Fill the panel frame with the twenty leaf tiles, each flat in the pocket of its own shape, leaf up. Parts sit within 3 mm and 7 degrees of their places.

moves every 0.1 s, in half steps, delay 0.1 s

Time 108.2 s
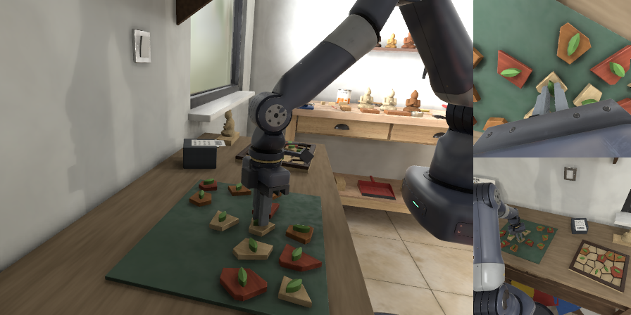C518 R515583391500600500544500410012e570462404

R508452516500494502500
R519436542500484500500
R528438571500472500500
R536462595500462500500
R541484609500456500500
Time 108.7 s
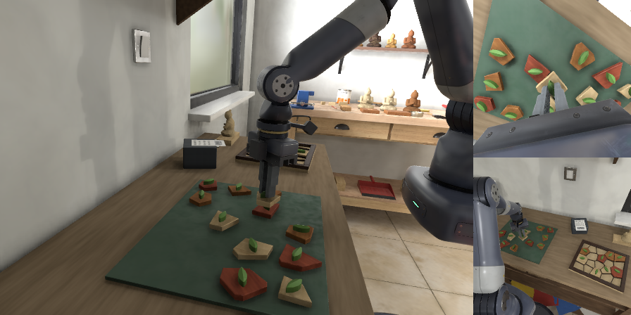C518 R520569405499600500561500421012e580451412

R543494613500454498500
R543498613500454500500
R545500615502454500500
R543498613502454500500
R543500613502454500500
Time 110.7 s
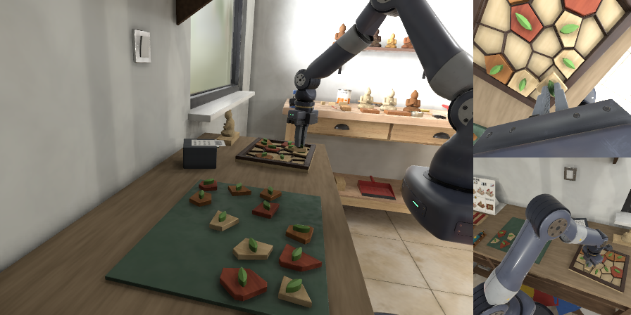C518 R559573514500600500581500559012e598456466

R502506504
hold
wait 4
R500500498
R500500496
hold
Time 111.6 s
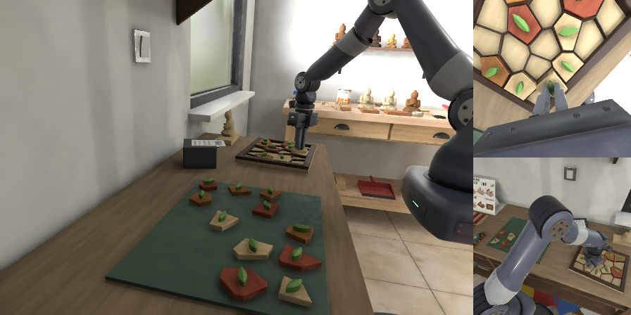C518 R560575515500600500580500560012e598457468

R500498498
hold
hold
R500510500
R500522500
R500526498
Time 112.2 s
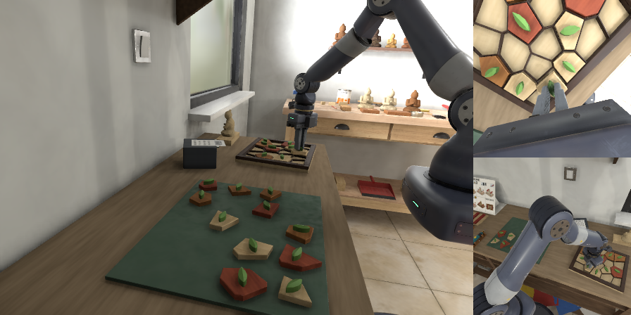C518 R559577514500600500580500560012e597458469

R500524498
R502520498
R502512500
hold
hold
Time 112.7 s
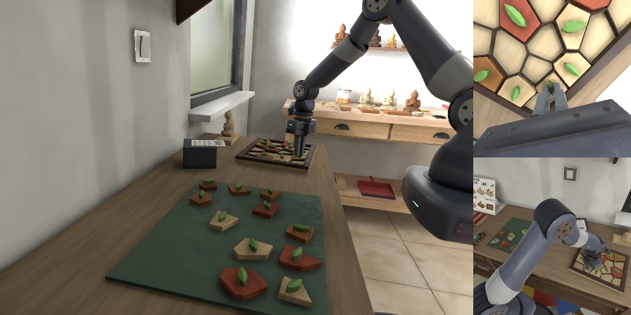C518 R559582514500600500580500560012e595460470

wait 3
R500502500500498500512
hold
R500500500500500500500
hold
R502488498
R502470496
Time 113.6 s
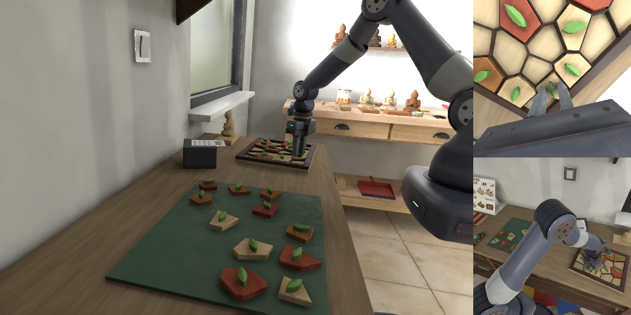C518 R559582514500600500580500560024e595460470

R495454474500494500500
R486448434500484500500
R480458400500474500500
R477478382500470500500
R475494377500468500500
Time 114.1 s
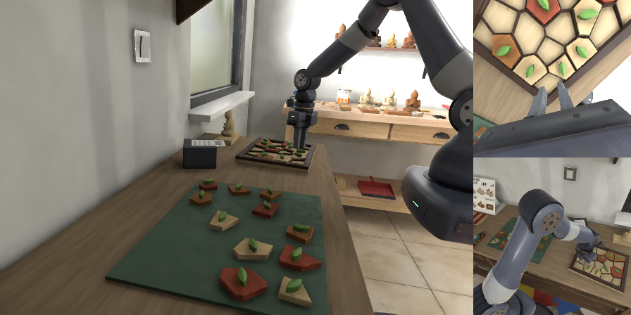C518 R556571499500600500571500571024e597450456

R475498375498468500500
R475498373498468500500
R475500373498466500500
R475500375498466500500
R475500375498468500500
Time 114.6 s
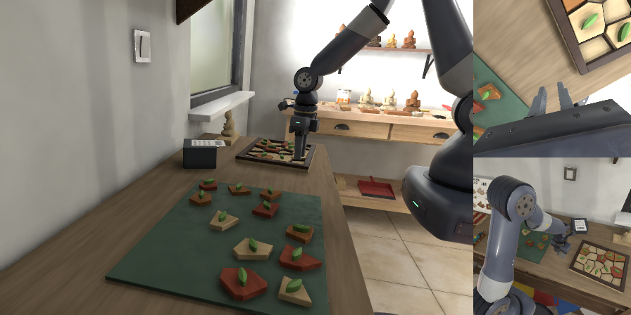C518 R549571464500600500546500589024e594445439

R473498373500468502500
R473498375500468502500
R475500375498468500500
R475500375498468500500
R473500373498466500500
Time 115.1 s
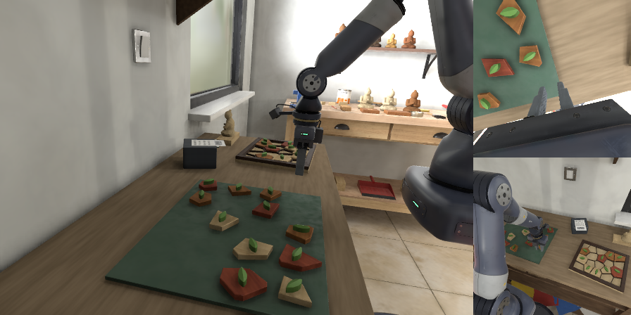C518 R542571430500600501517499599024e591444422

R473500375498466500500
R473500375498468500500
R473498375498468500500
R473498375498468500500
R473500375498468500500
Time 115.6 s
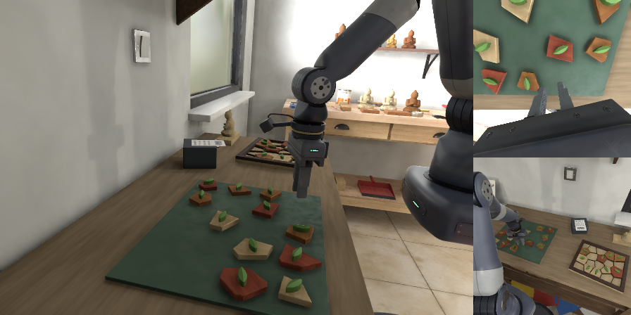C518 R535571399500600501489499599024e587446408

R473500373498466500500
R473500375498466500500
R473500377498468500500
R475502383498470500500
R480508396498474502500
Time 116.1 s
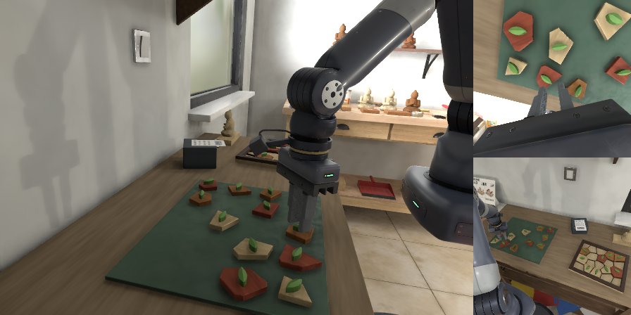C518 R528571365500600501459500591024e583454391

R484518418498478502500
R489522444498484500500
R493522470
R498516488500498500500
hold
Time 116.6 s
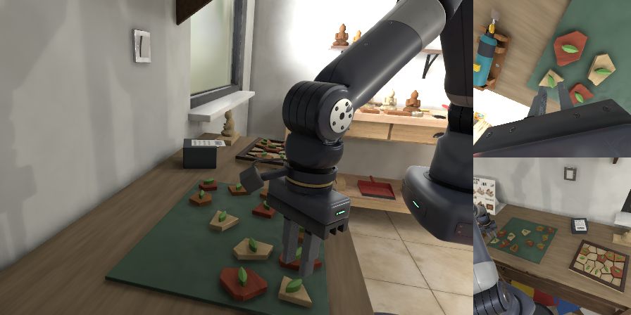C518 R524576345500600500444500583024e579463380

R502500500
hold
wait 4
R502498504
hold
hold
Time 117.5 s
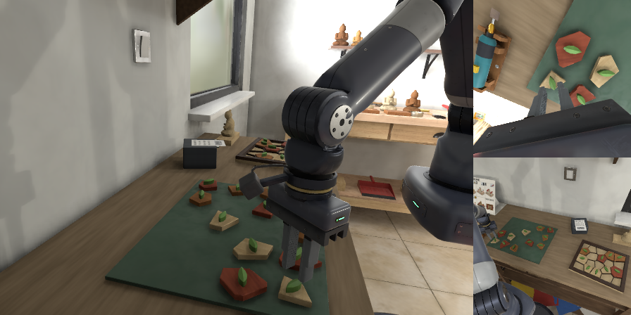C518 R524577345500600500444500583024e578464380

hold
R502508502
R502518504
R502524504
R502524502
R504518502
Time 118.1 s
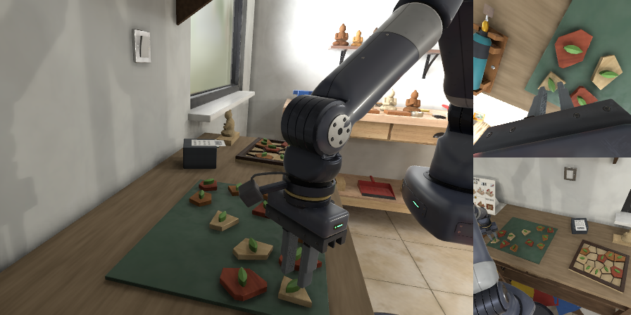C518 R524580345500600500444500583024e577465379

R502512502
hold
hold
hold
hold
hold
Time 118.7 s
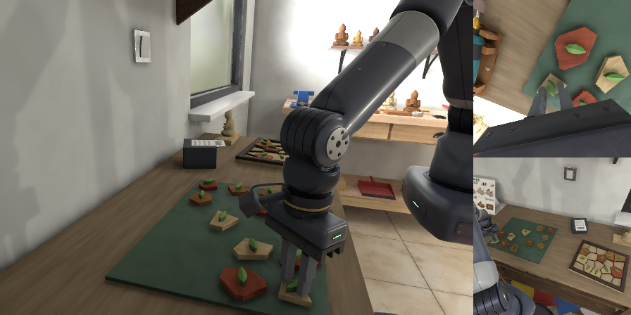C518 R524583345500600500444500583024e576467379

R502498500500498500476
hold
hold
hold
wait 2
R502488502
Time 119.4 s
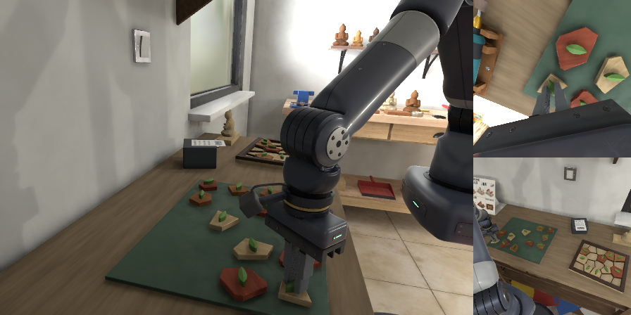C518 R524583345500600500443500582012e576467378

R502470504
R500448520
R499432552
R496440584
R495464610
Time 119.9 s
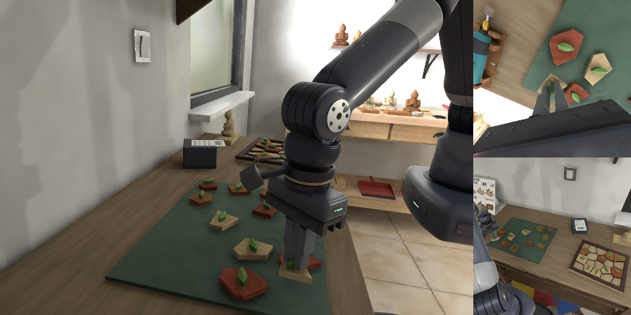C518 R523571352500600500443500582012e580458387

R495486622
R495496626
R495500626
R495500628
R495498628
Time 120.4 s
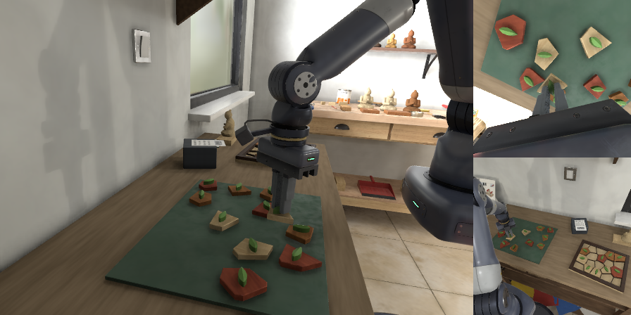C518 R522569386500600500443500582012e581452404

R495498626
R495500626
R495498626
R495498628
R493498628
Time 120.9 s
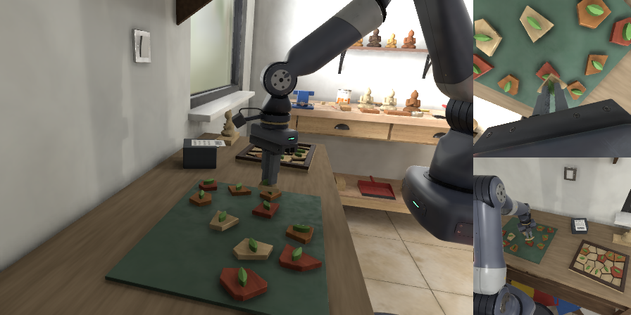C518 R520569417500600500443500582012e580451418

R493500626
R495500626
R495498624
R495498626
R495500626
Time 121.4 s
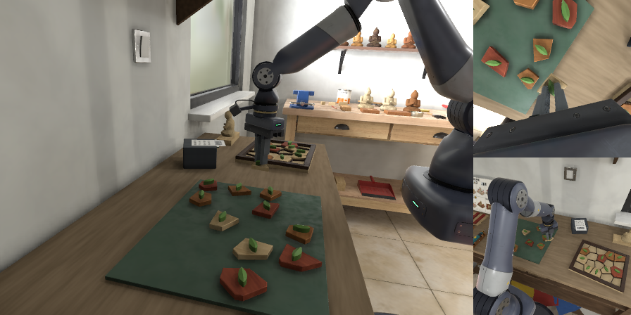C518 R518569455500600500443500582012e579455438

R495500628
R495500626
R495498626
R495500622
R495502616
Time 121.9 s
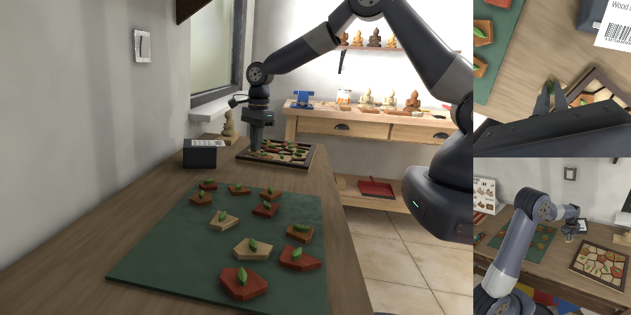C518 R516569486500600500443501582012e577463452

R496510602
R496518582
R497522556
R501522530
R502516512
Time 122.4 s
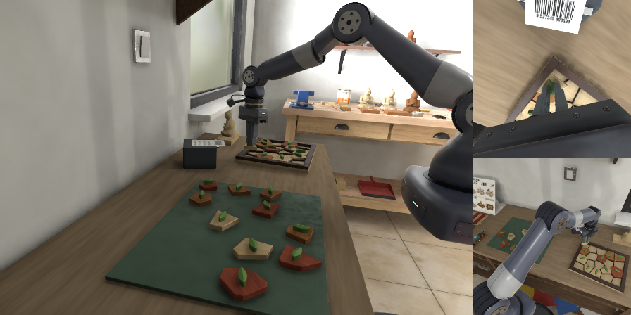C518 R515573511500600500443501582012e575476466

hold
hold
hold
R500498498
hold
hold
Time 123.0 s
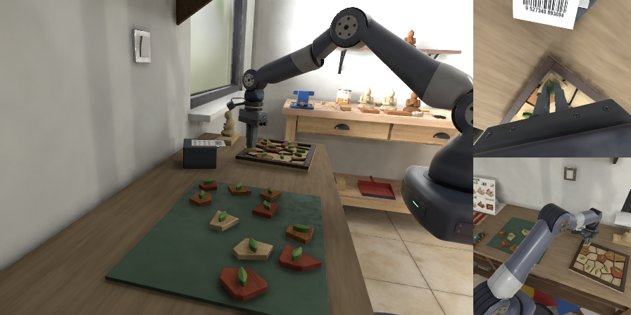C518 R515575513500600500443500582012e575478467

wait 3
R502498498
hold
R502498498
hold
hold
R502510498
R502522498500498502500
R502528498
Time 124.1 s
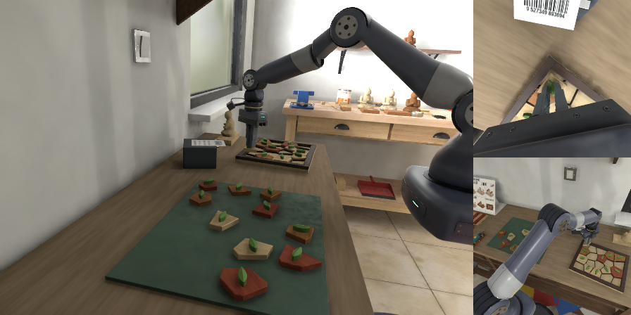C518 R515576512500600500443500582012e574478467

R502524500
R502518500
R502512500
hold
R502502498
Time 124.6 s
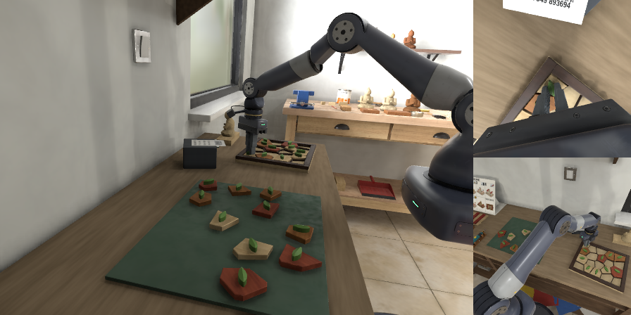C518 R515582512499600500442500582012e573481468

hold
hold
hold
R502502498500500500512
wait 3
R502488500
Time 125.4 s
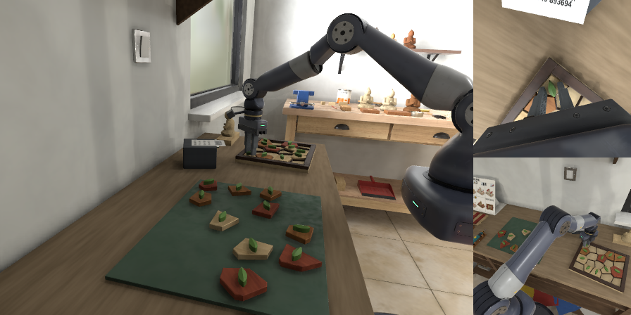C518 R515582512500600500442500582024e573481468

R502474500
R500460482500496500500
R495448450500490500500
R488452418500482500500
R486472398500476500500
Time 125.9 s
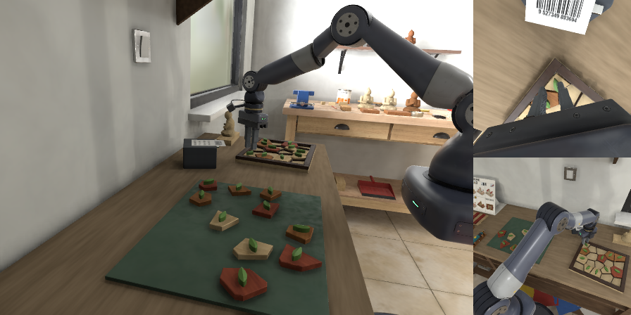C518 R514575507500600500439500579024e575475464

R483490388500474500500
R485496384498474500500
R485498384498474500500
R485498386500474500500
R485498386500474500500
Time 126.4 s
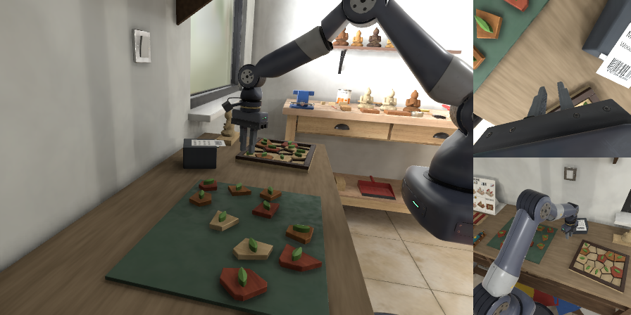C518 R509571478499600500422500563024e573465448

R483496384500474500500
R485500390498476500500
R488504398498478500500
R490510414500480500500
R492518432500484500500
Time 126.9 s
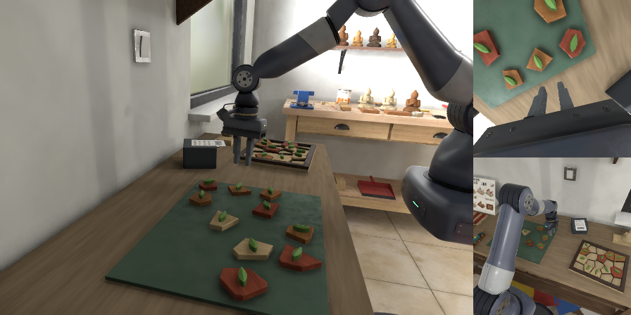C518 R505572445500600500409500541024e570462431

R495522454498490500500
R497520476
R500514492500498500500
R502506498
hold
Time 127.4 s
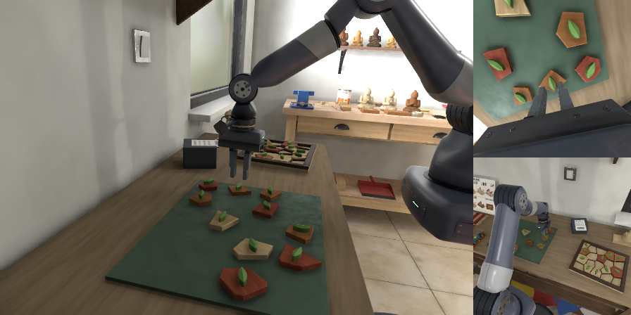C518 R503577436500600500406500535024e568464428

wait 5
R502498502
hold
hold
hold
R504508502
R504518502500498502500
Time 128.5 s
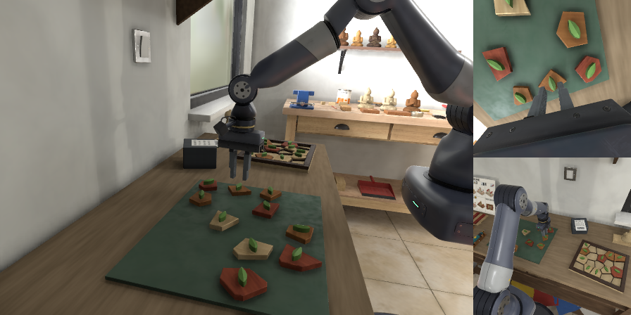C518 R503577437500600500406500535024e568464428

R502524502
R502524502
R502518500
R502510500
R502504500
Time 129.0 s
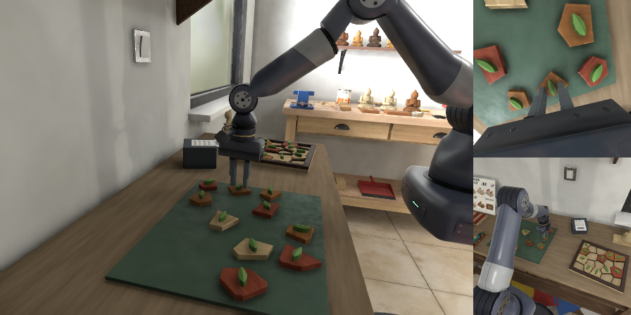C518 R504583437500600500406500534024e565467428

hold
hold
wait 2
R502498500500500500476
hold
hold
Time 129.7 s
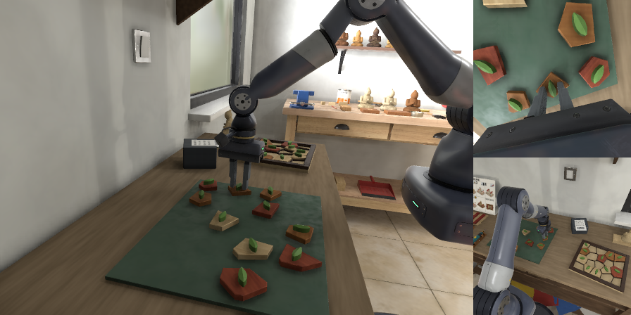C518 R504583437500600500406500534019e565467428

hold
hold
hold
R502488502
R502470502
R512448516498514500500
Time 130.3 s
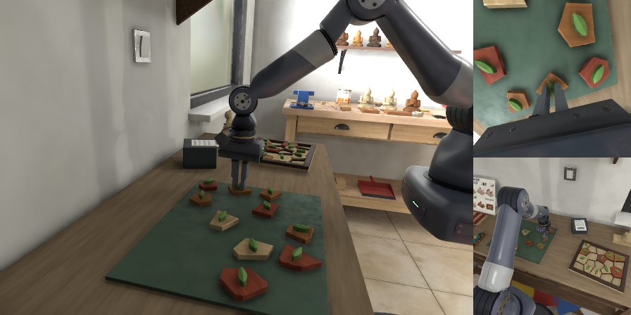C518 R504583437500600500406500534012e566467428

R527432539498538500500
R544440569500562500500
R556464593500582500500
R564486605500594498500
R566496606500596498500
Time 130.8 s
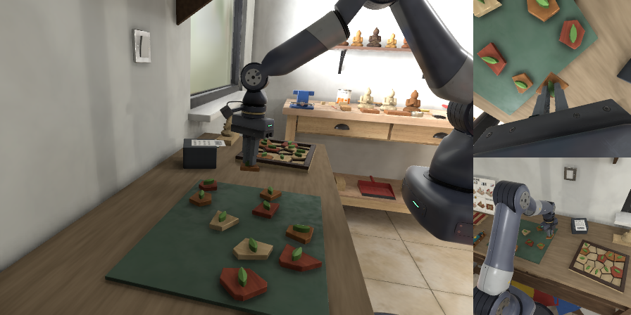C518 R512569451499600500429500571012e576457434

R564500607500596500500
R564498607500598500500
R566498604500598498500
R566500604500596498500
R566500606502598500500
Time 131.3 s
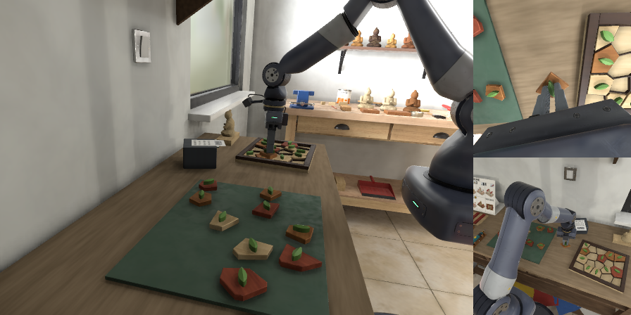C518 R531569483500600499523501597012e586454452

R566500606502598500500
R564498605500596498500
R564498605500596498500
R564500607500598500500
R564500605500598500500
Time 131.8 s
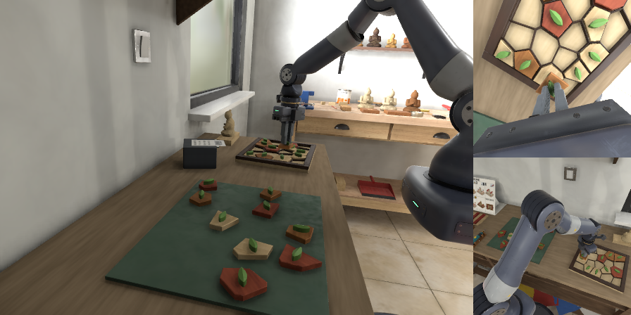C518 R549569512500600499592500539012e595458466

R564500605502598500500
R566500604502598498500
R564500603500594500500
R560502599500590500500
R552510585502580500500
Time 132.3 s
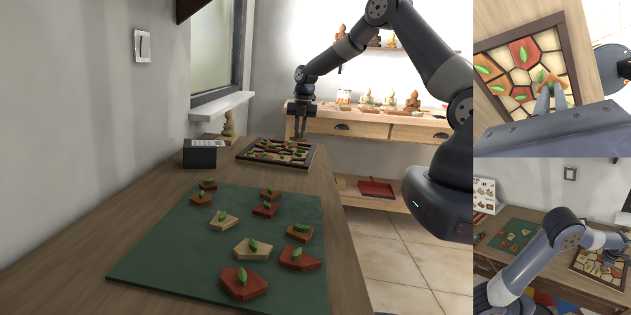C518 R564569538499600499591500459012e601464478

R542518565502562498500
R529522543500542498500
R515522524502524500500
R506516510502510500500
hold
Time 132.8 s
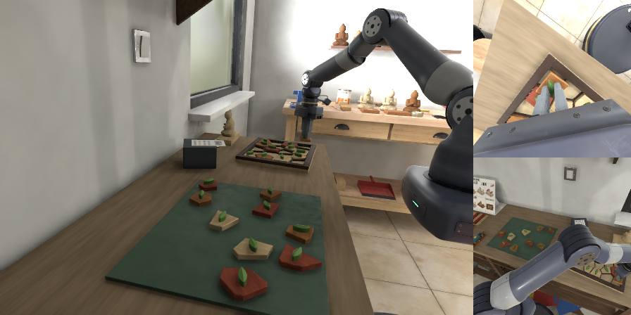C518 R574574554500600499559500419012e605473488

hold
hold
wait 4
R500498496
hold
hold
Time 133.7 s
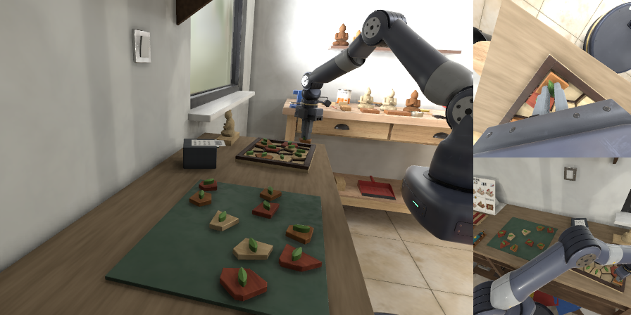C518 R574575554500600500558500419012e605474488

hold
R500510498500502502500
R498522496
R498526496
R500524498
R502518498
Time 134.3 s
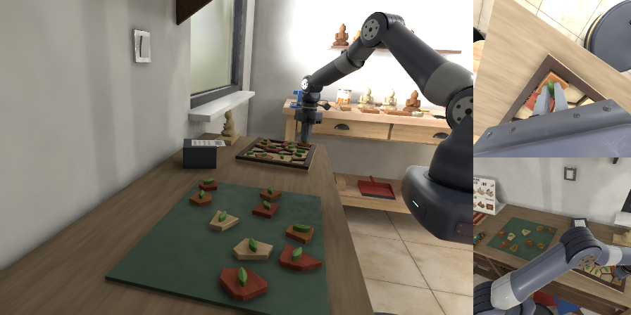C518 R574579554499600500557500418012e605476489

R502510498
R500506498
hold
hold
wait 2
R500500498500500500512
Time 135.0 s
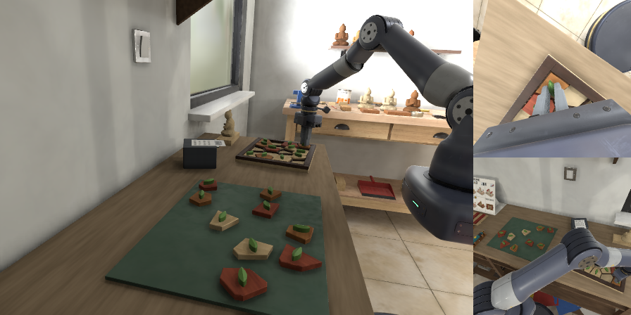C518 R574582554500600500557500418012e604477490

hold
hold
hold
R500488498
R500470496
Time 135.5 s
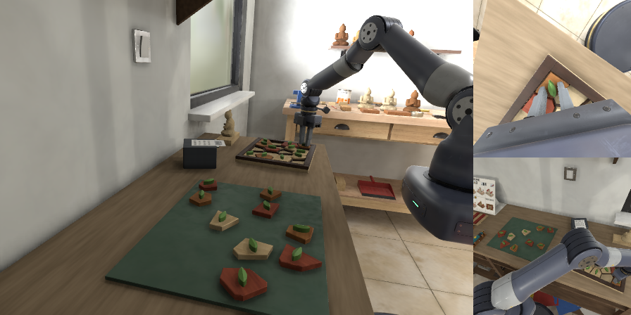C518 R574582554500600500557500418024e604477490

R491454474500494500500
R477448439500486500500
R464456407500478500500
R457476389500474500500
R453492383500472500500
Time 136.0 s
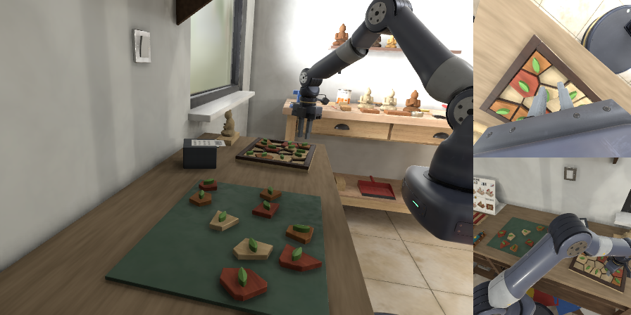C518 R568571539500600500567500426024e603466481

R451498381500472500500
R451498379500474500500
R453498381498474500500
R453500383498472500500
R453500381498472500500
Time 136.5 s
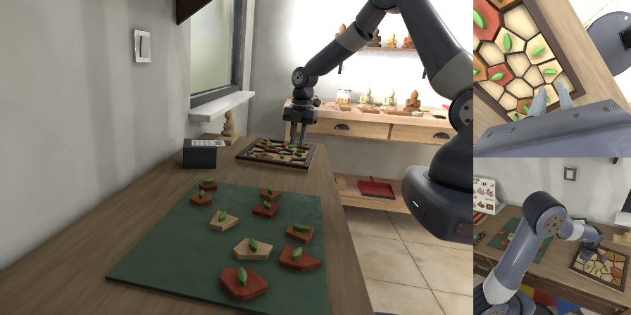C518 R555571507500600500584500445024e597454464

R453498381500472500500
R453498383500472502500
R451498381498472502500
R451498381498472500500
R453498381498474500500
